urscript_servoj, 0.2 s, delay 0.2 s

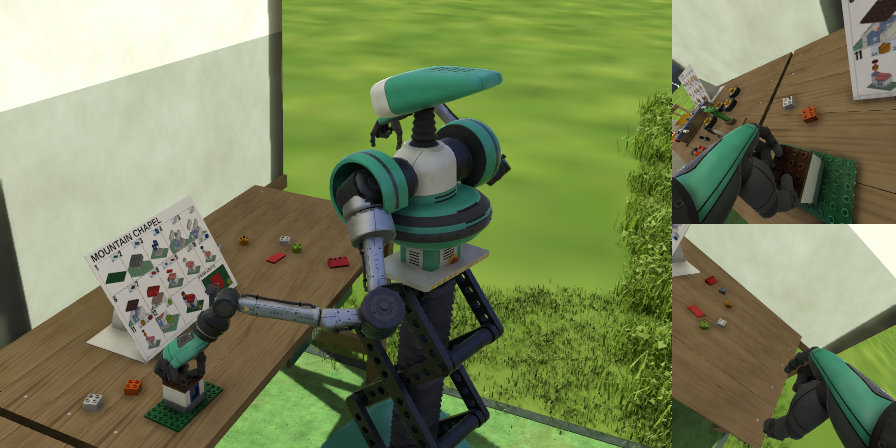R joints 23 60 13 117 75 -94 0, 440 -349 1093, 0 0 -100, 92 39 0, 49, tips 15 3 124, 15 91 125, 7 44 74, -10 40 66, -22 39 59. L joints -43 21 66 110 39 -63 22, 139 675 850, 2 -1 -100, -47 -88 0, 16, tips 17 -26 106, 17 -69 108, 6 -44 72, -10 -40 64, -21 -39 57. Torso joints 283. Base. Camera -903 1283 1798, 62 -65 -43, -71 -70 3
servoj([0.4061, 1.0421, 0.2281, 2.0479, 1.3053, -1.6395, 0.0002]) # right
rq_move(125) # right
set_thumb([0.015, 0.003, 0.124]) # right
set_index([0.015, 0.091, 0.125]) # right
set_middle([0.007, 0.044, 0.074]) # right
set_ring([-0.010, 0.040, 0.066]) # right
set_little([-0.022, 0.039, 0.059]) # right
servoj([-0.7473, 0.3732, 1.1443, 1.9196, 0.6865, -1.0955, 0.3823]) # left
rq_move(213) # left
set_thumb([0.017, -0.026, 0.106]) # left
set_index([0.017, -0.069, 0.108]) # left
set_middle([0.006, -0.044, 0.072]) # left
set_ring([-0.010, -0.040, 0.064]) # left
set_little([-0.021, -0.039, 0.057]) # left
set_torso([0.283])
set_base([0.000, 0.000, 0.0000])

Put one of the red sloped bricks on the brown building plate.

servoj([0.4022, 1.0405, 0.2288, 2.0464, 1.3035, -1.6374, -0.0024]) # right
set_thumb([0.015, 0.004, 0.125]) # right
set_little([-0.021, 0.038, 0.059]) # right
servoj([-0.7633, 0.3751, 1.1051, 2.0252, 0.6883, -1.1239, 0.3956]) # left
rq_move(196) # left
set_thumb([0.017, -0.020, 0.106]) # left
set_index([0.017, -0.074, 0.108]) # left
set_middle([0.006, -0.044, 0.074]) # left
set_ring([-0.010, -0.040, 0.066]) # left
set_little([-0.021, -0.039, 0.059]) # left
set_base([0.000, 0.000, -0.0002])
